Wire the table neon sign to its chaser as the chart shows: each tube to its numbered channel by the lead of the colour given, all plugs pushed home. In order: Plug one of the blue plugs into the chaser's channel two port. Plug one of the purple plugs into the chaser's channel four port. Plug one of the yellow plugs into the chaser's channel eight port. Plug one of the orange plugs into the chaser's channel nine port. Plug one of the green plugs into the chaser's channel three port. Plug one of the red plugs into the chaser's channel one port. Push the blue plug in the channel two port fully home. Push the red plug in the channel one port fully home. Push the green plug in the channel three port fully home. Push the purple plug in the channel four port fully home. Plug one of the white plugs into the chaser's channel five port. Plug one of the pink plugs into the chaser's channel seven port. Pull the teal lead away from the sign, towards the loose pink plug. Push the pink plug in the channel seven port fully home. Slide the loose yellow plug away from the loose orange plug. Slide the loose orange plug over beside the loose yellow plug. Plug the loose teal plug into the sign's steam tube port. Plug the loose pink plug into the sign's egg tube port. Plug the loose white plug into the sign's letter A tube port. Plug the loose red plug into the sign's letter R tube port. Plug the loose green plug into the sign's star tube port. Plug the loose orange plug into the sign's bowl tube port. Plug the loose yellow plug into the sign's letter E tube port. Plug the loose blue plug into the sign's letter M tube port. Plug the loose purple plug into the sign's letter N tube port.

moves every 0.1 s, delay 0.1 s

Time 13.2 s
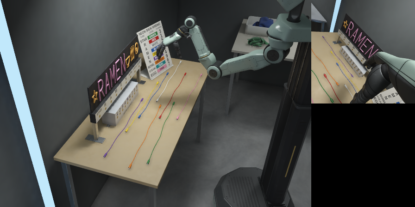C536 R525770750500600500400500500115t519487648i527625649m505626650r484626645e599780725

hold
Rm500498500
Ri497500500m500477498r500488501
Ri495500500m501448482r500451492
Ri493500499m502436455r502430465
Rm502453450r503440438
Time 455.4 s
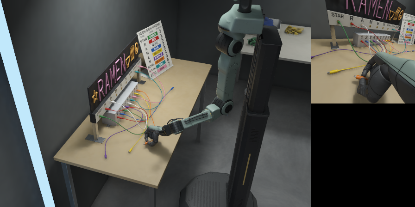C536 R492859643458590489462493592000t523541629i525565631m508554577r486551568e603807669

R528491524508516493500i501495497m500500499
R528491526508517493500t500506497i501494497r500500499
R526492530508517494500t500507497i500493496
R524494534507517494500i501493496m500500499
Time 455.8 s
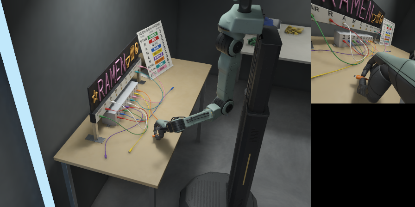C536 R504855655466594509484485598000t523541629i525565631m508554577r486551568e604807669

R523496540506517495500
R523498545506517496500
R522499548506518496500r500501500
R522499548505518496500
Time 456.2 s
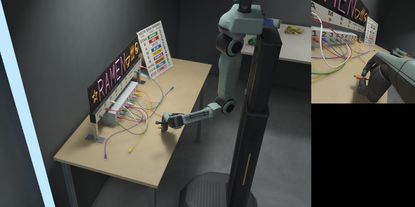C536 R515854673476594524507477597000t523541629i525565631m508554576r486551568e606807670

R521499548505518496500
R521498548505518496500
R520497549504517497500
R518496550502515497500
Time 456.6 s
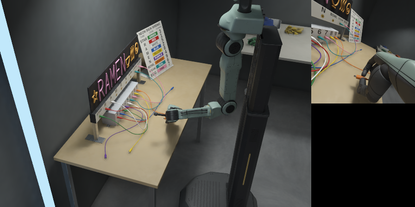C536 R525853695489593534531471590000t523541629i526565631m508554576r486552568e608807669

R514494550499514498500
R510492547497512500500
R507491545495510501500
R506491545494509501500
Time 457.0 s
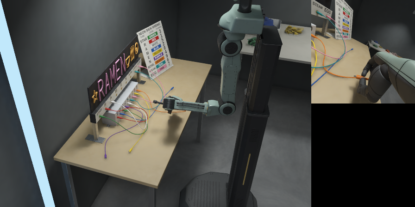C536 R531850716497595531548474584000t523541629i526565631m508554576r486552568e608807666

R506490546494509501500
R504489547494509502500
R501488548494508502500
R493486544496505503500
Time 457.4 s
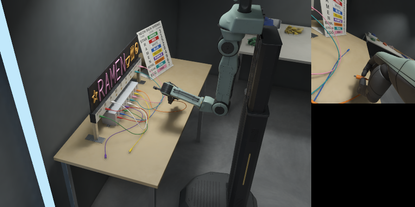C536 R532846736498598520559485579000t523541629i526565631m508554576r486552568e600807666

R482484537498501505500
R470481529501497506500
R462479522503494507500
R458479518504493508500
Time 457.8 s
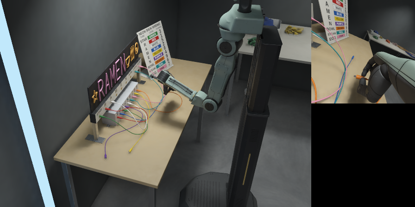C536 R522839751490598517560492580000t523541629i526565631m508554576r486552568e588806673

R456480517504492509500
R456479518504491509500
R456479518504492509500
R456479518503492509500
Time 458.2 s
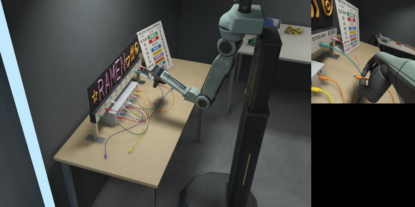C536 R503829758476595520550495586000t523541629i526565631m508554576r486552568e578804678

R456479518503492509500
R460484517504493508500
R463492515503494507500
R470500512502495505500
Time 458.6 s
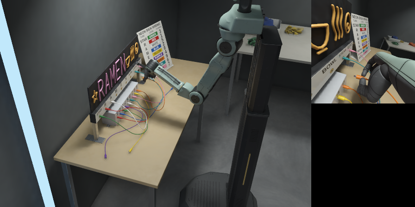C536 R483822766464591520541496591000t523541629i526565631m508554576r486552568e568801684

R477507509501497503500
R484510506
R491508503
R496504501t501507497
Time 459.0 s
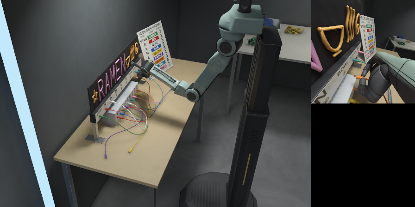C536 R474825769460589520538497592000t523541629i526565631m508554576r486552568e562798687

Rt501505498i500496498
Rt501503498i500497498r500499500
Rm500500501r500499501
Rm500500502r500499502
